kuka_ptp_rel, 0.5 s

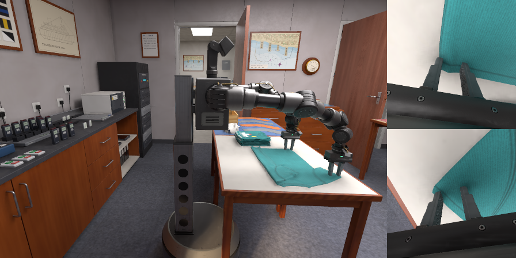R joints 90 9 -133 42 -57 31 -135, 680 -257 14, 0 0 -100, -100 4 0, 32. L joints 93 2 -125 66 -59 17 65, 604 100 14, 0 0 -100, -100 4 0, 31. Torso joints 696. Base. Camera -44 -1188 509, -1 96 -27, 100 1 0

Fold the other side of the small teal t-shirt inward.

R: PTP_REL {A1 0.48, A2 1.51, A3 1.67, A4 3.45, A5 -0.10, A6 -2.69, A7 1.01}
R: GRIP(19.4)
L: PTP_REL {A1 0.13, A2 0.55, A3 0.39, A4 1.61, A5 -0.13, A6 -1.04, A7 0.78}
L: GRIP(20.1)
